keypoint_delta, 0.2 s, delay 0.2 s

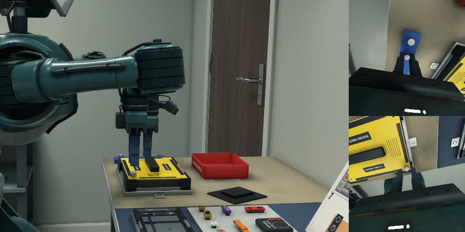R -89 285 1228, 0 100 0, 19 0 -98, 23. L -73 342 1568, 0 100 1, 20 1 -98, 14. Base. Camera 371, 0 14 99, 100 -3 0

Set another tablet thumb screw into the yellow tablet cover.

L503453493499500506503501495
